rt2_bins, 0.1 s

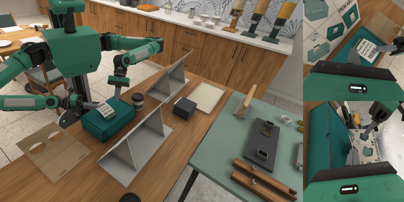R 588 -80 913, 52 84 -15, 18 6 98, 0. L 636 25 957, 47 -44 -77, -68 -73 0, 0. Base. Camera 1279 -283 1529, -59 51 -63, 60 80 8

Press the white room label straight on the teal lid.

0 128 127 120 127 132 128 255 131 121 118 128 128 128 255 128 128 128
